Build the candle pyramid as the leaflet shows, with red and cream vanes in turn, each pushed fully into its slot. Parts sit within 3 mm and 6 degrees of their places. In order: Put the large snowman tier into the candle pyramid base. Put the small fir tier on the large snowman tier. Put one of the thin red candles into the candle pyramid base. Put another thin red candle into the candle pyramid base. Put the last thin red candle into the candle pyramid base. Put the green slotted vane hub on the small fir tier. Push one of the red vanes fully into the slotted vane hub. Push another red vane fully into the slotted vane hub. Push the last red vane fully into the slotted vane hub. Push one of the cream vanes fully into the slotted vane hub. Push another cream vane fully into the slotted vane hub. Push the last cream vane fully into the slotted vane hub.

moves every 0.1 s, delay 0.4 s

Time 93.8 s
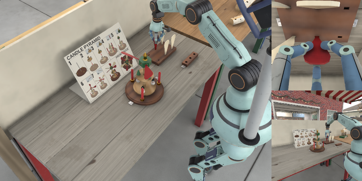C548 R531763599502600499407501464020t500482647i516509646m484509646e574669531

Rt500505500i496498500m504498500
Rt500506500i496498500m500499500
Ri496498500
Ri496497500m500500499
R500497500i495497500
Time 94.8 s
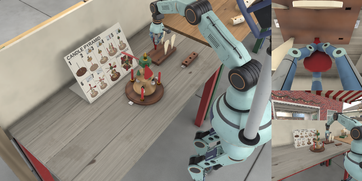C548 R531766599502600499407501464003t500493648i507504648m488507647e574670532

R504478484485512504500t500523485i475484478m528484478
R506480480484511504500
R506482478485511505500
R507483476485512505500
R507484474484511504500
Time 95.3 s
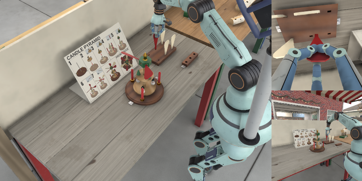C548 R531751595496598483403492477000t500495646i505504645m490506646e577668533

R507485474484511504500
R507487473485511504500
R507488472485512504500
R507488470484512504500
R506488470484511504500
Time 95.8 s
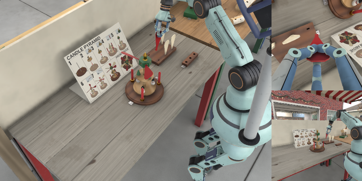C548 R534742583483591461402482500000t500496646i505504645m490506646e582662532

R505489471485511504500
R505490470485511505500
R505491470485511505500
R505491470485511504500
R503492469485511504500
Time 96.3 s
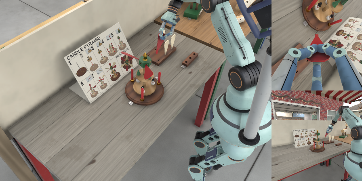C548 R537734565464573442407478530000t500496646i505504645m490506646e588652529

R502493469485511504500
R501494470485511504500
R499495471485511504500
R497496471485511504500t500518489i481488485m522487485
R494497471485511504500t500516490i482489486m520488486
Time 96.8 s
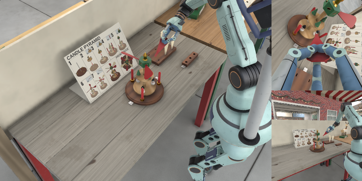C548 R538728550447554435417481552000t500496646i505504645m490506646e593644523

R492499474486510504500
R491501479488508504500
R491502486491506503500
R494502492495503501500t500518489i481488485m522487485
R497501497499501500500t500520487i478487482m524486482
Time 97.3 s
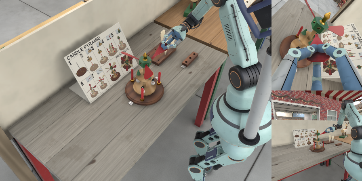C548 R536725532428529437433495574000t500495646i505504646m490506646e595639518

R499500499t500517490i482489487m520488487
hold
Ri482489486
hold
R504499502
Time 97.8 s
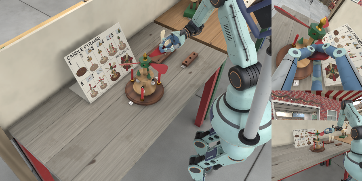C548 R533725527422520441440501580000t500495646i506504646m490506646e594639518

R512496506
R519495506499499501500
R522496501497496503500
R522500490496494505500
R523504477494492507500
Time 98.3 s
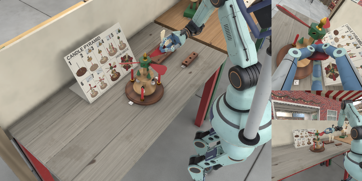C548 R534725528422520441439501580000t500495647i506504646m490506646e594639518

R519505471494491507500
R509503476496494505500t500519488i479487484m522486484
R499502480498497502500t500521486i477486481m525485481
R494501482499498501500t500517489i482489486m520488486
R490500484t500517490
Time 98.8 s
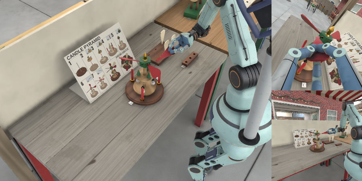C548 R546724522427509433432501574000t500495647i506504646m490506646e598641522

R488500485
R487500487
R486500488
R485500490
R484500493
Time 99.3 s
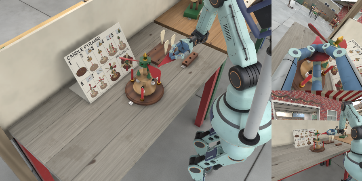C548 R544724512430505429429500570000t500495646i506504646m490506646e595642522

R488500495
hold
hold
hold
R508499508
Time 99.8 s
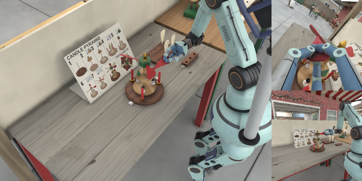C548 R536725506430505429429500570000t500495647i506504646m490506646e590641518

R516498517
R516498527501500500500
R511499534502501500500
R501501539502501499500
R492503540502501499500
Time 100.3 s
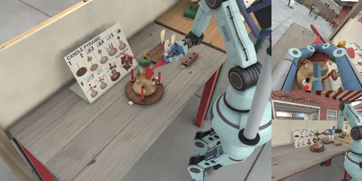C548 R538724508430505429429500570000t500495647i506504646m490506646e590641518

R487504533502501500500t500518489i480488485m521487485
R486503521502501500500t500520487i478487482m524485483
R490502510t500522485i475485479m526484480
Rt500517489i482489486m520488486
Rt500517490
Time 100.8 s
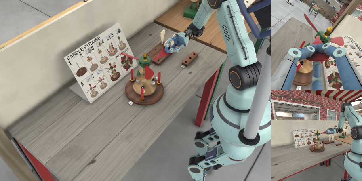C548 R540725527429508430430498571000t500495647i506504646m490506646e594645525

hold
R500500499
R498501498500500501500
R494502495
R489503491
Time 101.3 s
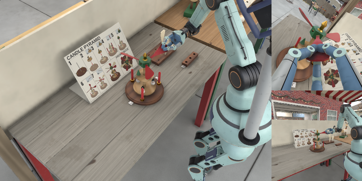C548 R536726531429509430430497571000t500495646i506504646m490506646e593648527

R485503488
R489502491m520488487
Rt500519488i479488484m522486485
Rt500521486i477486481m525485482
Rt500523484i474485478m527484479
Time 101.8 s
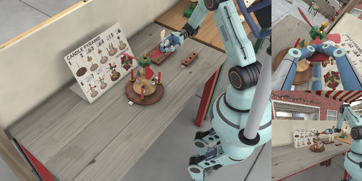C548 R533726529429508431430497572000t500495647i506504645m490506646e591648526

R497501496
R494500494
R491500492
hold
R495501495500500500500t500517489i480488485m521487486
R498500498t500506497i493496496m508495497
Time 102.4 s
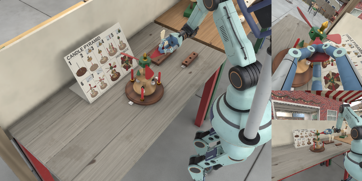C548 R532727528428508431430497572000t500496646i505504645m490506646e590648526

R501499500t500499500i501501500m499500500
R501499500t500497500i502502500m498502500
Rt500496499i504503499m497503499
R500500500t500486499i509505500m489507499
Rt500485500i510505501m487507500
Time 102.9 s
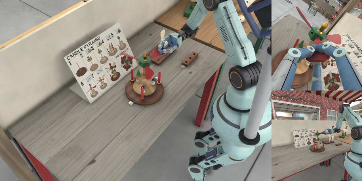C548 R531727527428508431431497572000t500495646i506503645m490506646e590648525

Rt500490500m493503501
Ri504502501m501499501
R508499507m504497501
R518497515
R524495521
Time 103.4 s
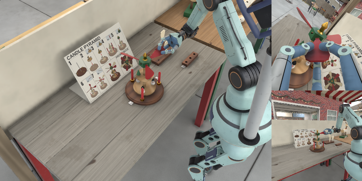C548 R532726527428508431430497572022t500482646i514508646m480512645e590648525

R525495521501500500500
R519496514504498499500
R510496504507496499500
R506496494510495498500
R506495486513493497500
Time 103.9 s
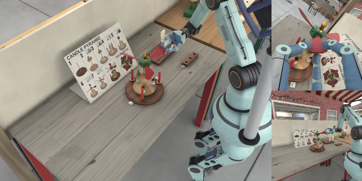C548 R538725533428508431430497572026t500479646i518510646m481511647e594648528

R506495480515492496500
R504495476516492496500
R501496474516492496500
R499498474516491496500
R497500475516491496500
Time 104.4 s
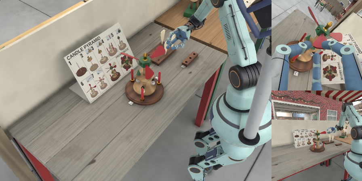C548 R545723533434521428425488565026t500479646i518510646m481510647e597643524

R495501477517491496500
R493503482516492496500
R492504487514493496500
R492504494512494497500
R492503500510495497500
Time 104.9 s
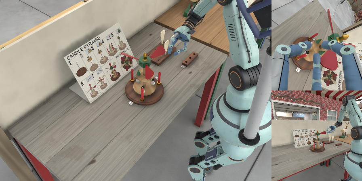C548 R546723520448547429415477547026t500479646i518510646m481510647e597630507

R490501509506497498500
R486500518
R482499524
R478498526
R474498524
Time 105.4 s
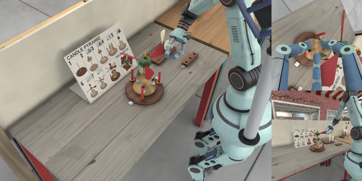C548 R542725515460567437408473530026t500479646i518510646m481510647e597625495

R471498522
R468497519
R466497515
R468498510501500501500
R474499505
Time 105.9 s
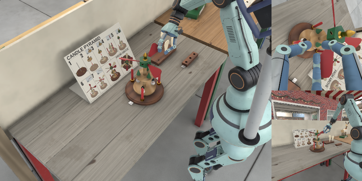C548 R532724527462568438408474528026t500479646i518510646m482510647e591631503

R484499502
R493499501
hold
hold
R506499507503498499500
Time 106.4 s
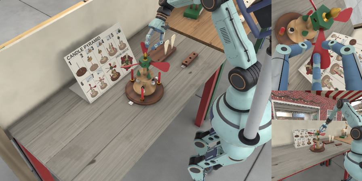C548 R515724534462569438408473527026t500479646i518510646m482510647e583638509

R512500515508495498500
R518504524511493497500
R521510531513492496500
R522513535515491496500
R522513535515490495500
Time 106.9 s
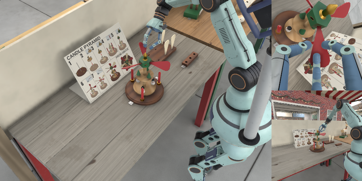C548 R514723535462570439407473526026t500479646i518510646m482510647e582639510

R522514535515490495500
R521515535516491495500
R521515534516491495500
R521515533515491496500
R521516534515491496500
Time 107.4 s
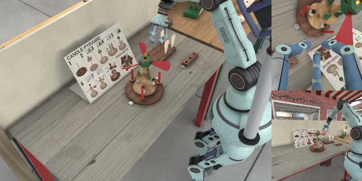C548 R526728552476585453403475505026t500479646i518510646m482510647e584641513

R521517533515491495500
R521519533516490495500
R519520530515491496500
R515519522513493496500
R509517514510494497500
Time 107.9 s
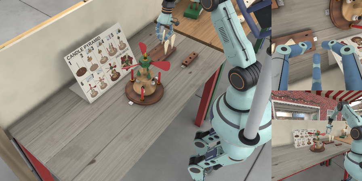C548 R538737571489596475403485482026t500479646i518510646m482510647e585643517

R504510506506497498500
R501504501
hold
hold
R500512500
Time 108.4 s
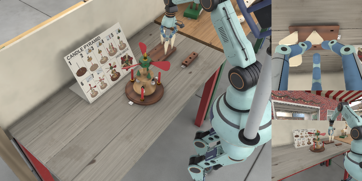C548 R547747585499600498406498465026t500479646i518510646m482510647e585644518

R499524500
R499531500
R499532500t500504500i496498500m505498500
R500529500
R500523500i496498500m505497500
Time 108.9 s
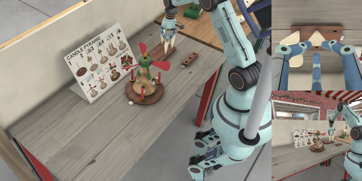C548 R547749586499600500407500464026t500479646i518510646m482510647e584645519

R500512500t500504501i496498500m505497500
R500504500i496498500m505497500
Rt500504500i496497500m505497500
Rt500506500i495497500m505497500
Rt500506500i495497500m503498500
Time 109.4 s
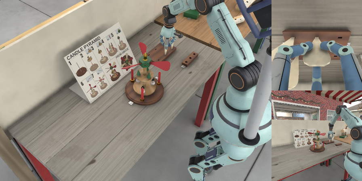C548 R547765586500600500407500464018t500482646i515508647m486509647e581651524

Rt500506500i499500500m501499499
Rt500504497i494497496m508495495
Rt500512493i483491489m520488487
Rt500519487i474486480m529483477
Rt500521486i474488480m531482474
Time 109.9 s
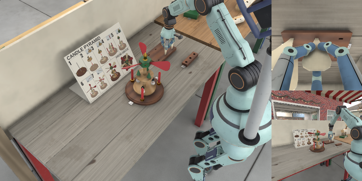C548 R547766586499600500407500464007t500488647i510505647m490506648e581652524

R500498500i476490482
R500486500t500520488i475488480m529482476
R500473500499500500500t500519488
R501471498494504502500
R501473497489508503500t500520487
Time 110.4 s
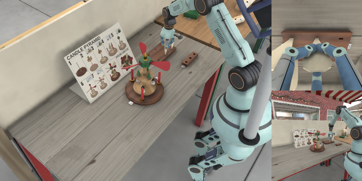C548 R547767586499600500407500464000t500492645i506501644m492505647e581652524

R501478494487510504500
R500481491486510504500
R501482487485510505500
R501483485485510505500
R501484484486510504500
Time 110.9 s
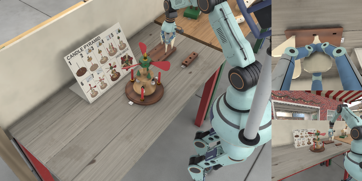C548 R547755585497600492405495471000t500492645i506500644m492505647e584649523

R501485482485511504500
R501486480485511505500
R501487480485511505500
R501487479485510505500
R501488478485510505500
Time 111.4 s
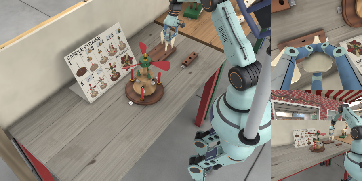C548 R547745577485594469402482492000t500492645i506500644m492505647e588648525

R500489477486510504500
R499490476485511504500
R499490477485511505500
R499491477485510505500
R498492477486510504500
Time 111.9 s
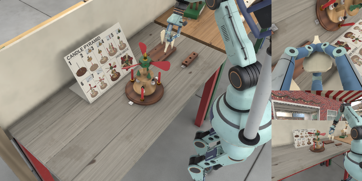C548 R547737566469581450405475518000t500492645i506500644m492505647e592646524

R498492476486510504500
R497493475486510505500
R496494475485511505500
R495495476485510504500
R494495476485510504500
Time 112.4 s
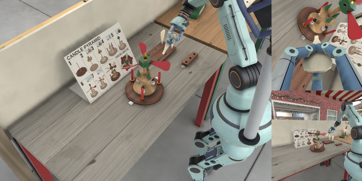C548 R546732554453564439412475541000t500492645i506500644m492505647e596642522

R492496476486510505500
R491497477486510505500
R489499477486510504500
R487501479487510504500
R487501484489508504500
